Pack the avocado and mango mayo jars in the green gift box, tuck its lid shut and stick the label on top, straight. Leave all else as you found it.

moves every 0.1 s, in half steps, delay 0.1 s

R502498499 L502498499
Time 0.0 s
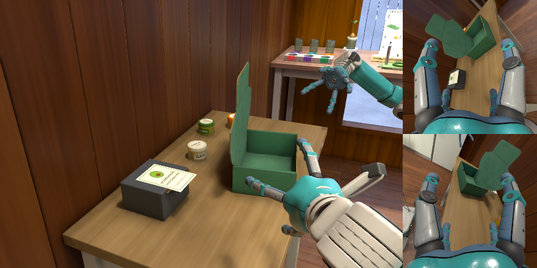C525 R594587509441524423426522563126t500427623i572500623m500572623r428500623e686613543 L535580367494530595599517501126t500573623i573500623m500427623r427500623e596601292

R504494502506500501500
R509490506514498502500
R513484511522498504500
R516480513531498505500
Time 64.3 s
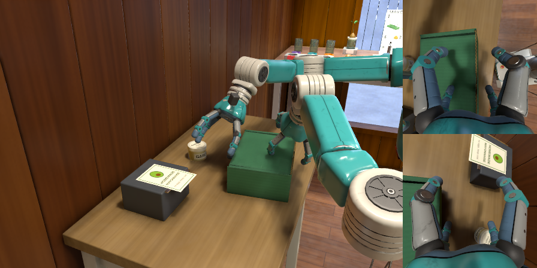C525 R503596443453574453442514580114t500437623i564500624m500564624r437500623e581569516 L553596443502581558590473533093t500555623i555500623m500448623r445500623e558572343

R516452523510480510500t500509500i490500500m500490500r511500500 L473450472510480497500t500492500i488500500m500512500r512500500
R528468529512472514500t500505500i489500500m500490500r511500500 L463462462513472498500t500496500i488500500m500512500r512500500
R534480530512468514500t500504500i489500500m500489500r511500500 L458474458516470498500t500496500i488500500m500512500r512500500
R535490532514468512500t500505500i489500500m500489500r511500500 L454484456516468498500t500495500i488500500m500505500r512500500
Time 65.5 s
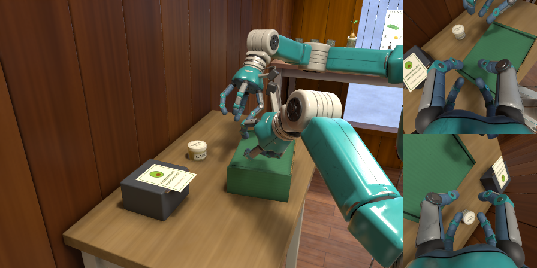C525 R522585461464576446407476528046t500469623i528500624m500529624r472500623e593566537 L523588420463561570555453570040t500528622i526500622m500474622r474500622e566580317

R537496528515468514500t500504499i495500498m500495498r505500498 L449522465514468500500
R537496528514468512500t500512497i487500495m500487495r513500495 L450522467516468498500i501500500m500499500
R537496528512468514500t500498502i511500504m500511504r489500504 L451524469516468498500
R537498528512468514500t500497502 L453526472513468498500
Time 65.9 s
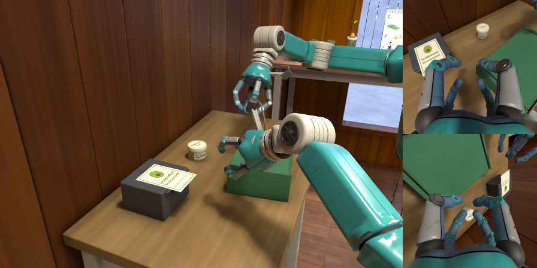C525 R530584467469578446406465502023t500478621i515500619m500515619r485500619e598566542 L512593412447554566537444575046t500530623i530500623m500470623r470500623e569587314

R537500528512470514500 L454530474513468498500
R531498522511476512500 L457530477516468498500
R523498515509482509500 L459530477514468500500
R513496508505490504500 L468522483512474499500
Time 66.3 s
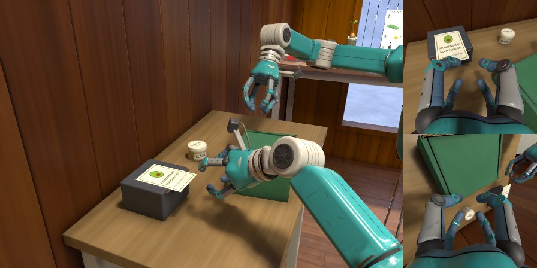C525 R536585472472580447412457481039t500474623i526500623m500526623r474500623e602566546 L501599406434548557518436574046t500530623i530500623m500470623r470500623e572596316

L477516489507482500500
L490506493
L498500497501498502500
R502498499
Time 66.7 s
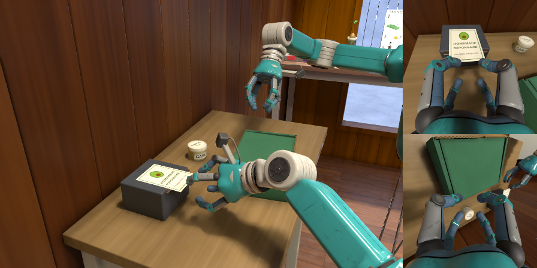C525 R537585473473581447413456478040t500473623i526500623m500526623r474500623e603565547 L497603404428546552510432573046t500530623i530500623m500470623r470500623e573599318

hold
L501496502t500497500i496500500m500504500r504500500
L490496507t500496500m500505500
L476498512500498500500t500496500i496500500r504500500
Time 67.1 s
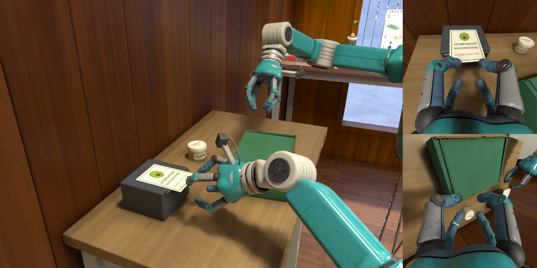C525 R537585473473581447413456478040t500473623i526500623m500526623r474500623e603565547 L496603404428545552510432573043t500529623i528500623m500472623r472500623e573599318

L470498514t500496500i495500500m500505500r504500500
L474496511500500500500t500496500m500505500r504500500
L480496509t500496500i495500500m500505500r504500500
L484496509t500496500i495500500m500505500r504500500
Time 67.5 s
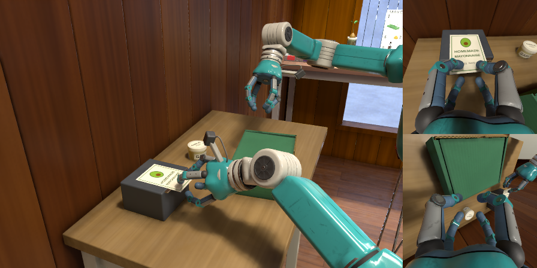C525 R537585473473581447413456478040t500473623i526500623m500526623r474500623e602566547 L490603407428545552509432573031t500523623i523500623m500478623r477500623e570597323

Lt500496500i495500500m500505500r504500500
L498498501t500496500i495500500m500505500r504500500
L502496499t500496500i495500500m500505500r505500500
Lt500496500i495500500m500505500r505500500
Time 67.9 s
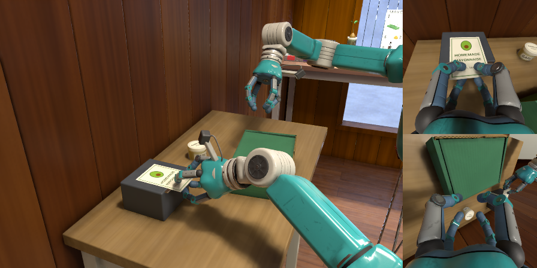C525 R537585473473581447413456478040t500473623i526500623m500526623r474500623e602566547 L488603408427545552509432573021t500518623i517500623m500483623r481500623e569597324

Lt500496500i495500500m500505500r505500500
Lt500496500i495500500m500505500r505500500
Lt500496500i495500500m500506500r505500500
Lt500496500i495500500m500506500r505500500
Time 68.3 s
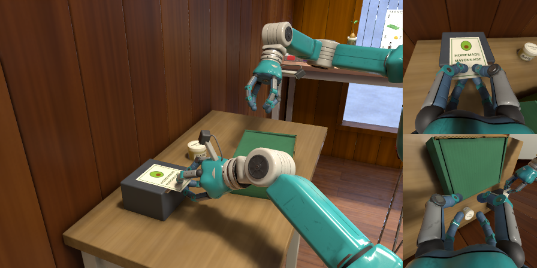C525 R537585473473581447413456478040t500473623i526500623m500526623r474500623e602566547 L489603408427545552509432573012t500514623i513500623m500488624r486500623e569597324

Lt500496501i495500500m500506500r505500500
Lt500496500i499500499m500507499r506500499
Lt500495500m500502499r504500500
Lt500494500r501500500
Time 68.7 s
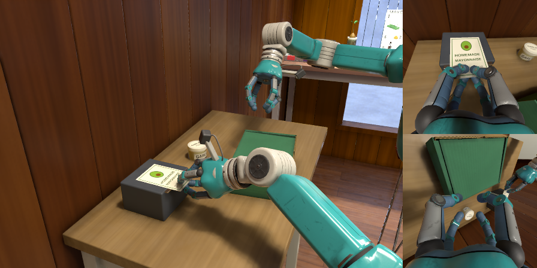C525 R537585473473581447413456478040t500473623i526500623m500526623r474500623e602565547 L489603408427545552509432573003t500509623i511500624m500492625r490500624e569597324

Lt500499499i496500498m500505497r503500498
Lt500496497i491500496m500512494r510500495
Lt500493494i486500493m500517490r515500491
Lt500494496i488500494m500514492r513500493
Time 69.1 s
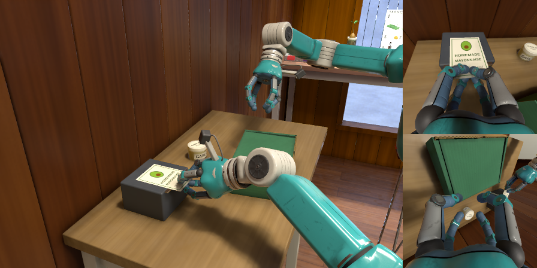C525 R537585473473581447413456478040t500473623i526500623m500526623r474500623e602565547 L489602408427545552510432573000t500507623i510500623m500493624r491500623e569597324

L500498500t500493496i486500493m500515492r514500492
L500486500t500492496i485500492m500516491r514500492
L498470501t500492495i484500491m500517490r515500491
L501452502
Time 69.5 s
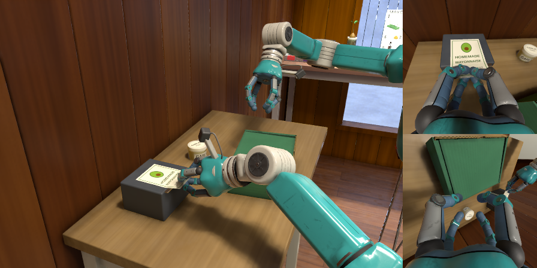C525 R537585473473581447413456478040t500473623i526500623m500526623r474500623e602566547 L488601408427545552509432573000t500507622i508500622m500494624r492500623e569596324

L506436498t500491495i488500493
L517420496
L530416498
L555440520500498500500
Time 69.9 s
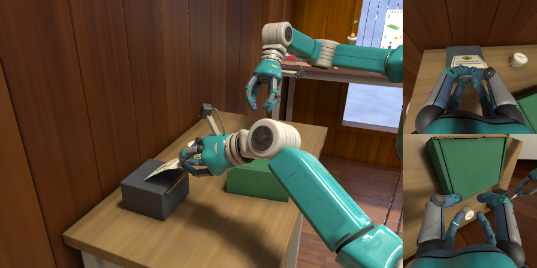C525 R537585473473581447413456478040t500473623i526500623m500526623r474500623e602565547 L491585408427545552509432573000t500506622i508500622m500494624r493500623e566588323

L575468540500494500500
L586486552500492500500
L585492555500494500500
L585494555500494500500
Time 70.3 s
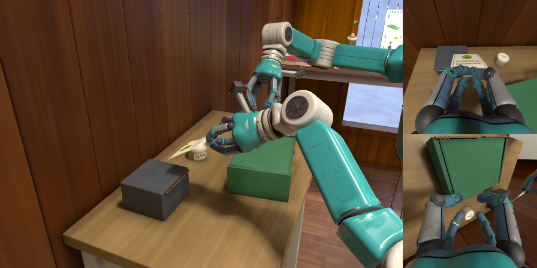C525 R537585473473581447413456478040t500473623i526500623m500526623r474500623e602566547 L508581417425545548506432573000t500506622i508500622m500494624r493500623e564589329

L586494556500494500500
L586492556500494500500
L585492555500494500500
L586492556500494500500t500492495m499516491r515500491e482468564
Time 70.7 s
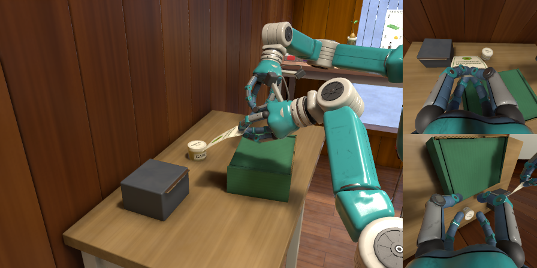C525 R537585473473581447413456478040t500473623i526500623m500526623r474500623e602565547 L526580429423545545503432573000t500506622i508500622m500494624r493500623e562590342

L586496556500494500500e477438558
L580500551500494500500e481432560
L572508542499494498500e489446557
L550524526m499516490r514500491e494468533
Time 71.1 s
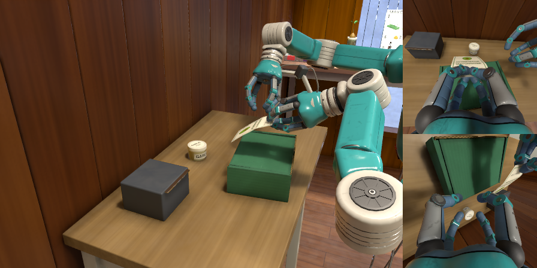C525 R537585473473581447413456478040t500473623i526500623m500526623r474500623e602566547 L543581440421545541499432573000t500507622i508500622m500494624r493500623e558578354

L529538509m499516490e497480510
L514542500m499516490e497486495
L510534497500500500500i488499493m498516491e497488492
L506518498i488499493m498516491e499492496
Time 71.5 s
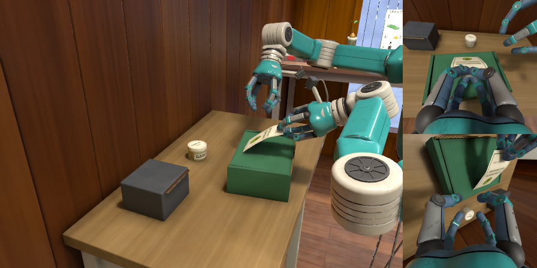C525 R537585473473581447413456478040t500473623i526500623m500526623r474500623e602566547 L547589441421545541499432573000t500507622i508500622m500494624r493500623e558574355

Li488499493m498516491e500494500
Lm498516490
Lm498516490
Lm498516490
